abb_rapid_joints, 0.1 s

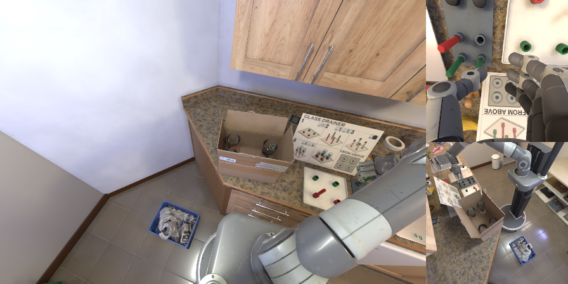R joints 46 61 1 63 -14 62 -151, 580 -499 1067, 8 0 -100, 4 100 1, 34, tips 0 -29 176, 30 27 178, 0 28 178, -30 27 178. Torso joints 989. Base. Camera 11 177 1849, 57 17 -81, 29 -96 0
MoveAbsJ [45.7,60.8,1.3,63.0,-14.2,62.3,-151.2], vmax, fine, tool0;
g_MoveTo 33.9;
Set_thumb [0.0,-29.4,175.6];
Set_index [30.3,27.3,177.8];
Set_middle [0.0,27.8,178.5];
Set_ring [-30.3,27.2,177.8];
Set_torso [988.9];
Set_base [0.0,0.0,0.0];

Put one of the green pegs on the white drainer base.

MoveAbsJ [46.5,66.9,1.4,50.8,-15.8,68.1,-153.9], vmax, fine, tool0;
g_MoveTo 34.1;
Set_thumb [0.0,-29.1,175.5];
Set_index [30.3,26.7,177.7];
Set_middle [0.0,27.9,178.4];
Set_ring [-30.3,26.9,177.8];
Set_base [0.0,0.1,0.0];
